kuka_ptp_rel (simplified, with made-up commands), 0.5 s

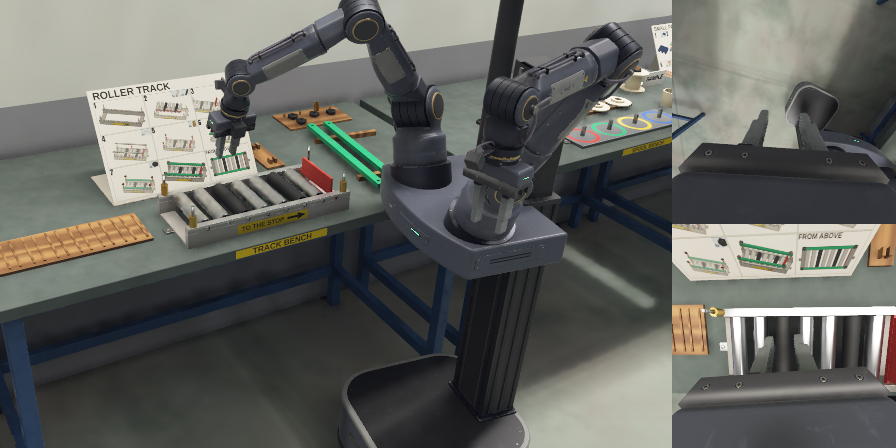R joints -36 50 -59 87 6 51 65, 539 -300 170, 8 -30 -95, -97 -24 0, 28. L joints -16 -15 -38 99 -27 85 -1, 268 448 332, 0 -1 -100, 34 -94 0, 43. Torso joints 581. Base. Camera 1012 1426 981, -36 -79 -49, -92 38 6

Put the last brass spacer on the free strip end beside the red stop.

R: PTP_REL {A1 4.72, A2 -10.86, A3 -4.04, A4 13.41, A5 -4.37, A6 -10.59, A7 -9.80}
L: PTP_REL {A1 -0.01, A2 0.05, A3 -0.03, A4 -0.02, A5 0.02, A6 -0.02, A7 -0.01}
